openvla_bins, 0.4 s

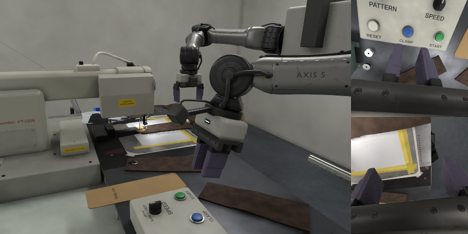R 53 -79 1097, -2 96 29, 91 -10 39, 94. L 59 94 492, -25 95 18, -40 -27 87, 25. Camera 390, 2 -96 -29

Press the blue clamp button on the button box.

128 128 128 128 128 128 255 145 100 127 129 128 129 212
